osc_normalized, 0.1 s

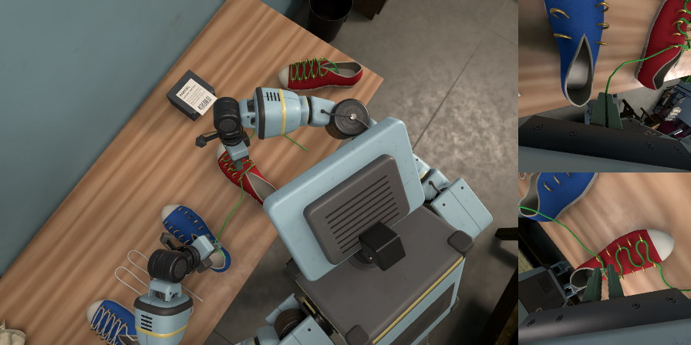R 526 79 134, -38 19 -90, 89 -21 -42, 12. L 376 284 140, -14 -44 -89, 6 -90 44, 2. Base. Camera 321 182 1175, 14 -13 -98, -64 -77 1

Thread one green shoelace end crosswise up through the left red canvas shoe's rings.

[0.007, -0.007, -0.006, 0.017, 0.003, 0.001, 0.79, 0.000, 0.000, 0.000, 0.000, 0.000, 0.000, 0.99, 0.000, 0.000, 0.000]
